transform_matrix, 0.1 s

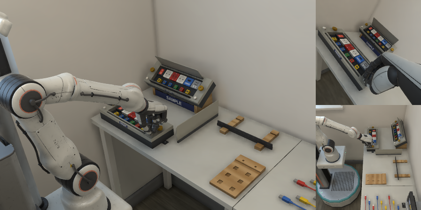R 463 85 81, 4 2 -100, 94 33 5, 0, tips 22 60 173, 33 79 177, 8 79 175, -14 58 87, -31 57 78. Base. Camera -303 -835 929, 57 64 -52, 71 -70 -8
matrix: -0.335 0.941 0.045 0.463 0.942 0.334 0.015 0.085 -0.001 0.047 -0.999 0.081; gripper: 0.000; thumb: 0.022 0.060 0.173; index: 0.033 0.079 0.177; middle: 0.008 0.079 0.175; ring: -0.014 0.058 0.087; little: -0.031 0.057 0.078
base: 0.000 0.000 0.000

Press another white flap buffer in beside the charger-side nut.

matrix: -0.334 0.941 0.049 0.464 0.943 0.333 0.016 0.084 -0.001 0.051 -0.999 0.095; gripper: 0.030; thumb: 0.021 0.041 0.176; index: 0.034 0.092 0.178; middle: 0.008 0.093 0.178; ring: -0.014 0.058 0.090; little: -0.031 0.056 0.080
